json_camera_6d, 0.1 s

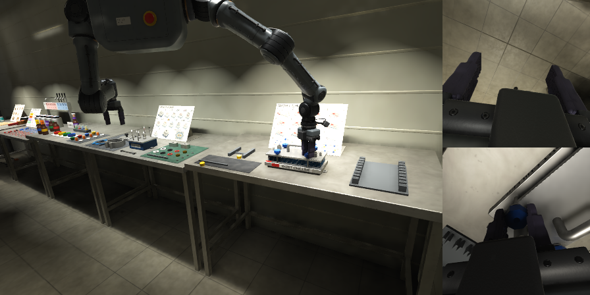R 403 29 1145, 8 95 30, -40 -24 88, 30. L -613 -144 1425, 7 95 30, 94 3 -34, 94. Base. Camera 505, -8 -95 -30
{"right": {"position": [0.403, 0.029, 1.145], "rotation": [-0.911, 0.193, -0.363, -0.403, -0.242, 0.883], "gripper": 0.030}, "left": {"position": [-0.613, -0.144, 1.425], "rotation": [0.331, -0.308, 0.892, 0.941, 0.033, -0.338], "gripper": 0.094}, "base": [0.000, 0.000, 0.000]}

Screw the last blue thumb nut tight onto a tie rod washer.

{"right": {"position": [0.403, 0.029, 1.145], "rotation": [-0.946, 0.169, -0.277, -0.314, -0.259, 0.913], "gripper": 0.001}, "left": {"position": [-0.613, -0.144, 1.425], "rotation": [0.331, -0.307, 0.892, 0.941, 0.033, -0.338], "gripper": 0.094}, "base": [0.000, 0.000, 0.000]}
